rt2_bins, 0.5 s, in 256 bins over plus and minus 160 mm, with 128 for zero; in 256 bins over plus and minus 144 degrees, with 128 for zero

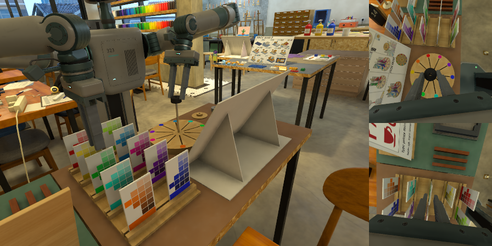R 592 -379 168, -1 0 -100, -100 1 1, 21. L 518 -23 182, 9 -36 -93, -97 -25 0, 40. Base. Camera 1090 -546 431, -65 63 -43, 71 70 -6

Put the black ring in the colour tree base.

0 128 128 128 128 128 128 213 127 129 124 128 128 128 194 128 128 128
